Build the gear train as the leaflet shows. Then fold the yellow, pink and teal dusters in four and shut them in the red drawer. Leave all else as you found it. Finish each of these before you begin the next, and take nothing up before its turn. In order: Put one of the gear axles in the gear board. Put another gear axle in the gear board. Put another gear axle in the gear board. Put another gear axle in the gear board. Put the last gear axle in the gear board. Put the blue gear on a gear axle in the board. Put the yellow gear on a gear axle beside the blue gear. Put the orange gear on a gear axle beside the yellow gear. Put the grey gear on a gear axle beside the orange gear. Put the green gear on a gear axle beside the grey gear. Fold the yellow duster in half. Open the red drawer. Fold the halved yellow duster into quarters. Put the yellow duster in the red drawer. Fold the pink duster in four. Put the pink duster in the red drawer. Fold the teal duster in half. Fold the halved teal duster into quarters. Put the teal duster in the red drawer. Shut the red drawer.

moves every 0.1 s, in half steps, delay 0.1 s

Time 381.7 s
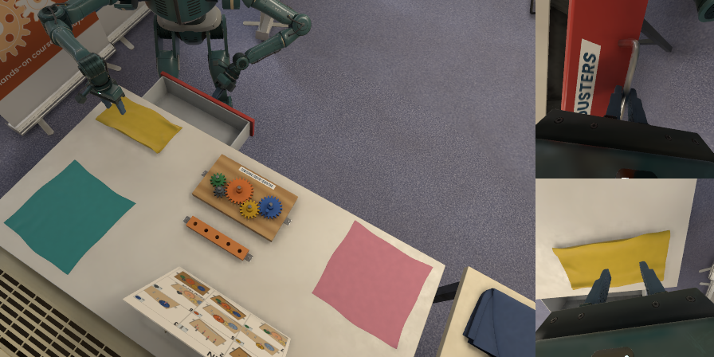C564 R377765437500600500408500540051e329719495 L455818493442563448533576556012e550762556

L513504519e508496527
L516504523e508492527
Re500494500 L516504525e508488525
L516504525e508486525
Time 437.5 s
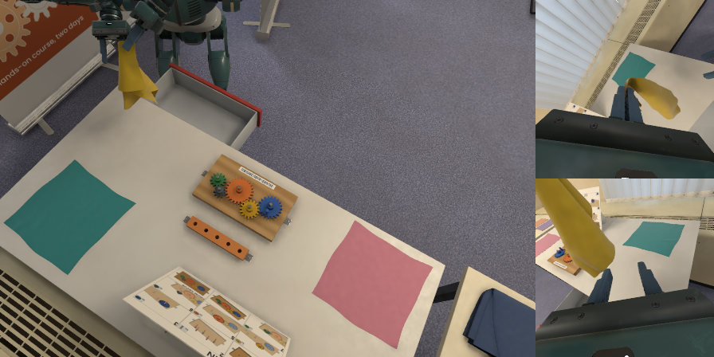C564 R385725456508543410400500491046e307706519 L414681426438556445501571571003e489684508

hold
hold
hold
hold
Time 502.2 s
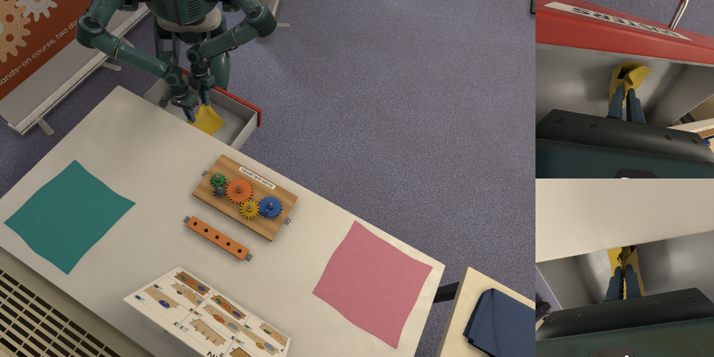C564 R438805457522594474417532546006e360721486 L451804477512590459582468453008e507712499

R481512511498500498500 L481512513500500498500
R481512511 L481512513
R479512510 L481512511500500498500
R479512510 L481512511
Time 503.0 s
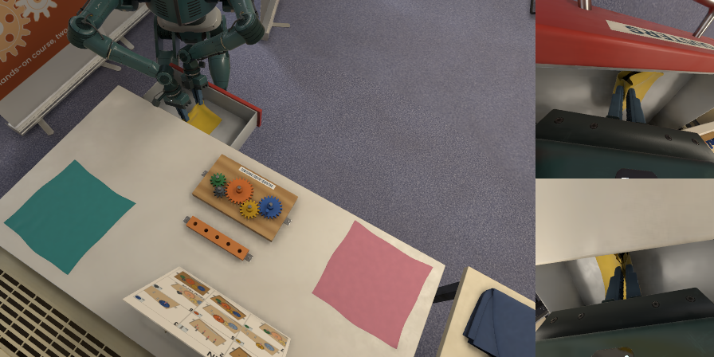C564 R430811462524593473418535546006e352722487 L443810482514590458582466454008e496717495

R485510507 L485510509
R490506505 L489506507
R492504503498500498500e496496502 L494504504
Re496494502 L498502502
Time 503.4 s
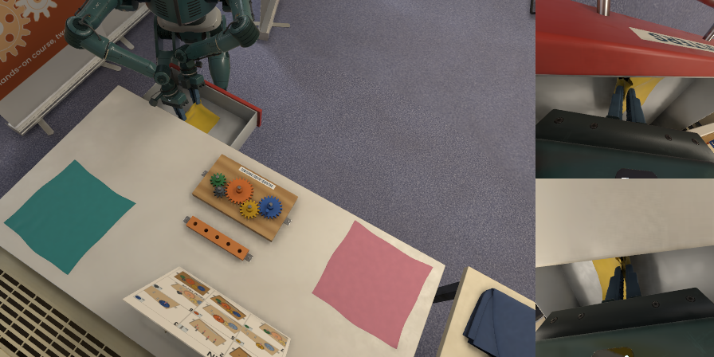C564 R427812463524593473418535546006e349723487 L440812483514590458581465454008e492719493

hold
hold
hold
L500500502500500500504
R498500500500500502508 L498500502500500500510
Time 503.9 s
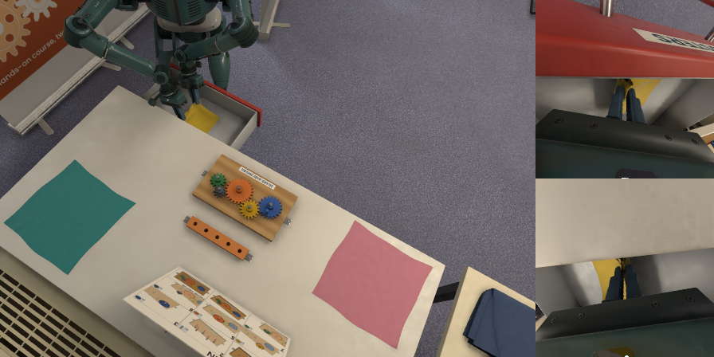C564 R426813464525593472419536546006e348722487 L439812484514590458581465454008e492720493

R494500502 L496500504500500500506
R494500506500500500516 L492498503500500500506
R492500505 L492500505
R492500505500500500509 L492500505500500500514
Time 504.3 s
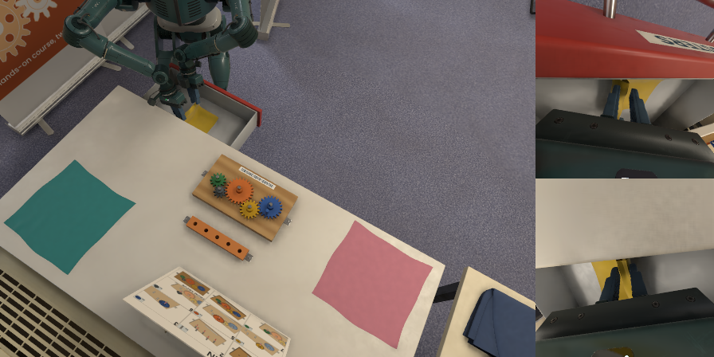C564 R425813464524593472418535546023e348722487 L439812484514590458581465454018e491720493

R487500507 L487500507
R483500511502500500506 L483500509500500500520
R479500512 L479500512
R479498512500500502506 L477498514502500502508
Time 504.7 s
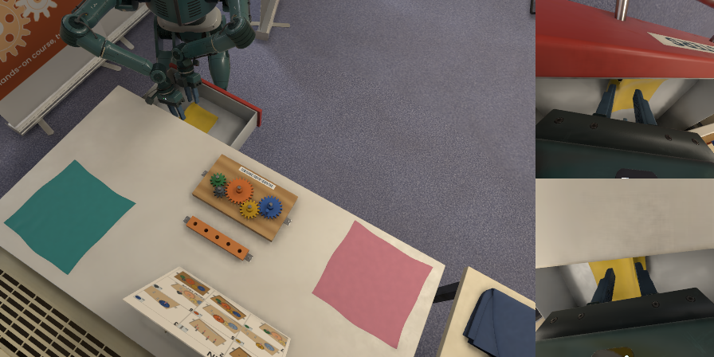C564 R422813465524593473418535546038e345722488 L436812486514590458581465454036e488720493

R477496512500500504500 L477496514
R477494514504500504500 L477494512502500504500
R477488514506500506500 L477488512504500506500
R477482514505500510500 L477480512505500510500
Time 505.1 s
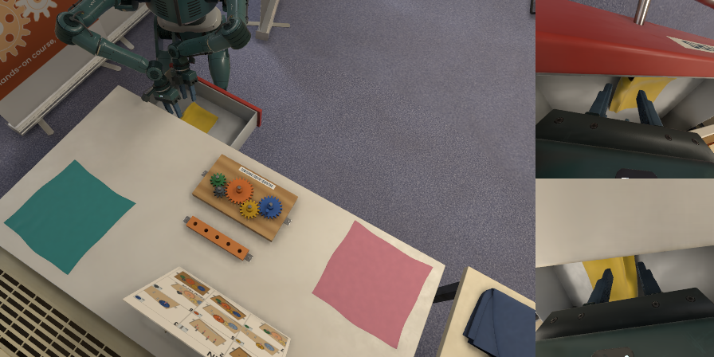C564 R418812468523594473418533546044e341721490 L431811488513590459582467453044e484721492

R479476514507500513500e498466506 L479474512507500513500
R479472512507500513500e500466506 L479470512507500513500
R483460509507500511500e501464508 L483460511507500513500
R489446507507500513500 L489446507507500513500
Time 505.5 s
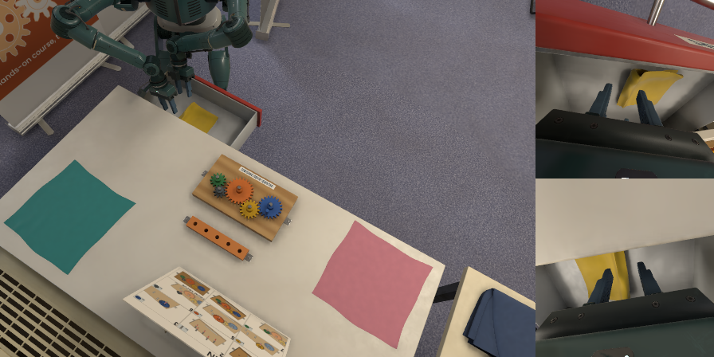C564 R413807471515596478415524547044e341715491 L426806491505593463584476452044e487719493

R496432506507500513500 L494434504507500513500
R500426504507500513500 L496426500507500513500
R498424502509500513500 L498424500507500513500
R500424502509500513500 L500424502507500511500
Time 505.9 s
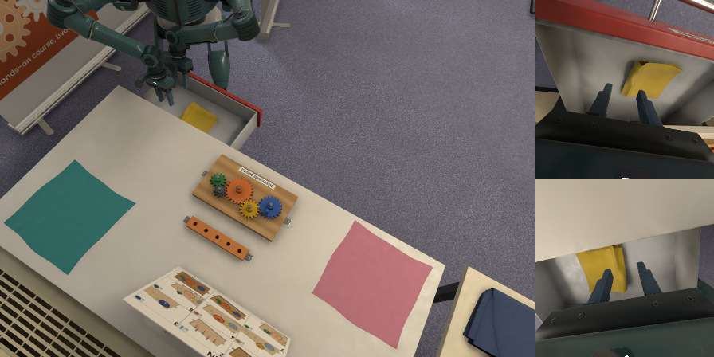C564 R411794472507598482414515549044e341706493 L425793492497595468586486451044e494712495

R500424502507500513500 L500426502507500511500
R498426502507500513500 L498426500507500513500
R498440500507500509500 L498440500505500510500
R500458500506500506500 L498458500504500506500
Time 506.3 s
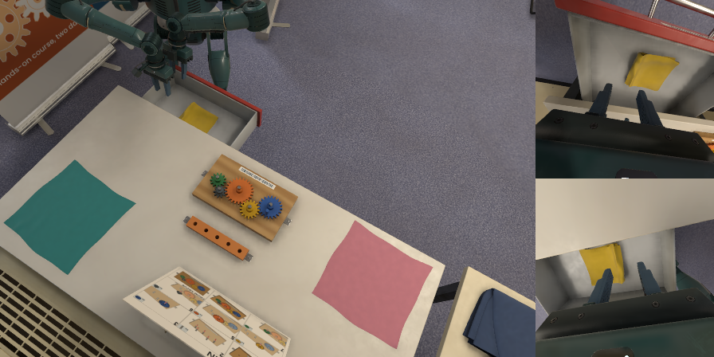C564 R411778472497599487413504549044e343699496 L424777492488595472587496451044e503706499

R500478500e510484507 L498480500
hold
L500500500
hold
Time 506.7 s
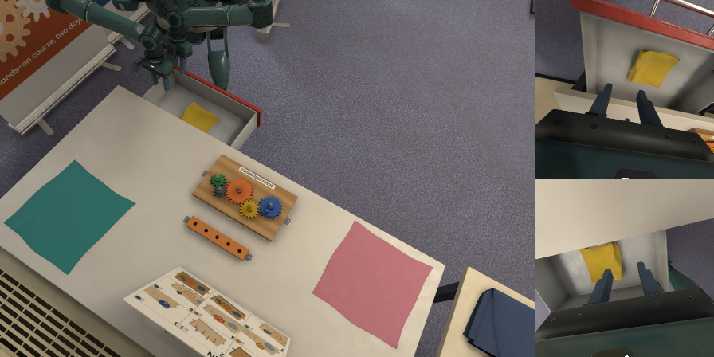C564 R411772472494599490413500549044e344696497 L424771492486595474587500451044e505705501

hold
hold
R496498502500498500500 L502502498502498500500
R492496503500494502500 L502502496504492502506
R488492505500488502500 L504504494506484502500
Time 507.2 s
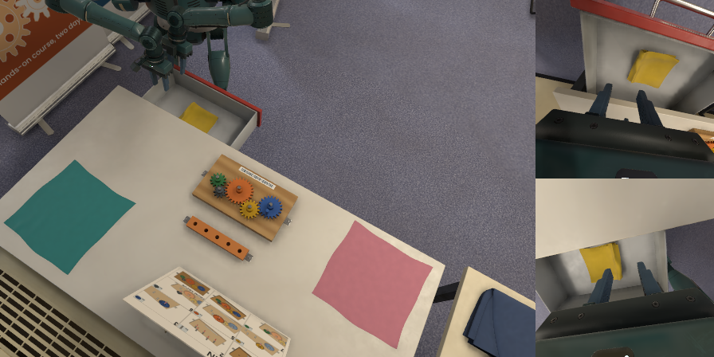C564 R410772472494599490412500548044e344696497 L424771492486596475588500452044e506705501

R483488507502482502503 L507506492506478500508e498496500
R475482508502476502500 L507508489508474501500e498496500
R469480510502474502500 L507508489510470503506
R469478510502472502500 L509508489510466503500
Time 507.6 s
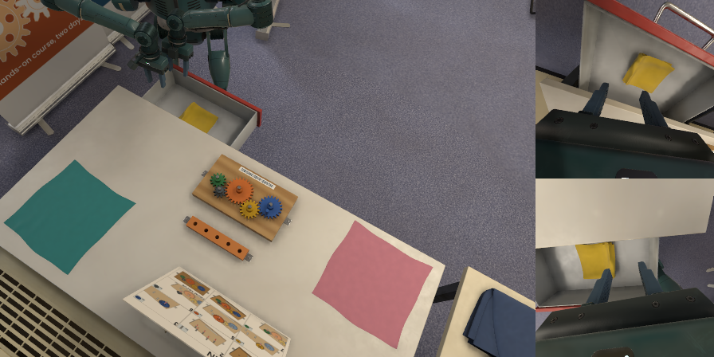C564 R406769474494599490406498535047e340695499 L426773490489597477594503467059e505705501

R469478512502470502500 L511508487510466501505
R469478512502470502500 L509508487510466501500
R469480510504472502500 L509510487512466503506
R469478510504472504500 L509510487512466503500
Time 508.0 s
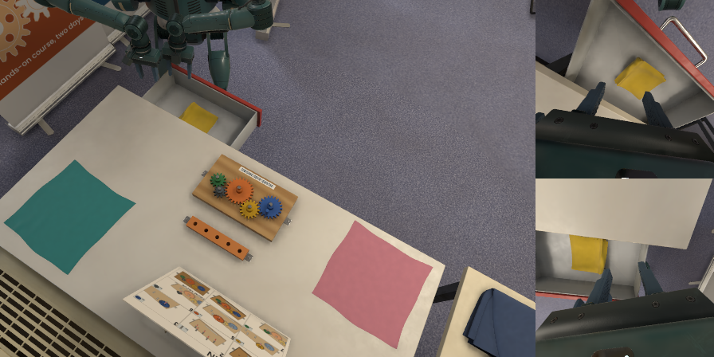C564 R400764476495599490401497515047e332695503 L428774488492598482599506492070e506706500

R469478512502472504503 L509510489510466503505
R469480512502472502500 L507510489508466503500
R471480510502470502500 L505512486508466501504
R475482506502470502500 L505516484508466501500
